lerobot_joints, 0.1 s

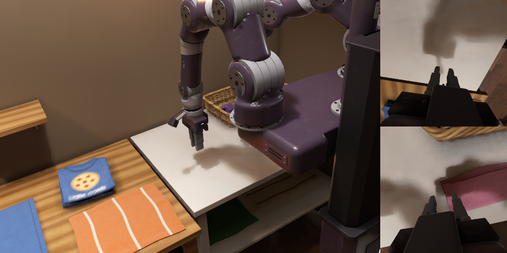R joints -27 44 54 64 -16 19 41, 399 -40 49, 2 -9 -100, 2 -100 9, 40. L joints 1 23 67 75 0 15 -91, 386 196 101, 0 0 -100, -100 -1 0, 21. Torso joints 822. Base. Camera -541 664 806, 77 -37 -52, -49 -87 -10
{"right_j1.pos": -26.9, "right_j2.pos": 44.3, "right_j3.pos": 54.3, "right_j4.pos": 64.5, "right_j5.pos": -16.1, "right_j6.pos": 19.3, "right_j7.pos": 41.0, "right_grip.pos": 42, "left_j1.pos": 1.2, "left_j2.pos": 22.6, "left_j3.pos": 67.3, "left_j4.pos": 75.1, "left_j5.pos": 0.4, "left_j6.pos": 14.6, "left_j7.pos": -90.9, "left_grip.pos": 22, "t1.pos": 822.2, "forward.pos": 0.0, "left.pos": 0.0, "turn_left.pos": 0.0}

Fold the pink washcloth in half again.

{"right_j1.pos": -26.7, "right_j2.pos": 44.4, "right_j3.pos": 54.6, "right_j4.pos": 64.5, "right_j5.pos": -16.4, "right_j6.pos": 18.9, "right_j7.pos": 41.0, "right_grip.pos": 42, "left_j1.pos": 1.2, "left_j2.pos": 22.6, "left_j3.pos": 67.3, "left_j4.pos": 75.1, "left_j5.pos": 0.4, "left_j6.pos": 14.6, "left_j7.pos": -90.9, "left_grip.pos": 22, "t1.pos": 822.1, "forward.pos": 0.0, "left.pos": 0.0, "turn_left.pos": 0.0}
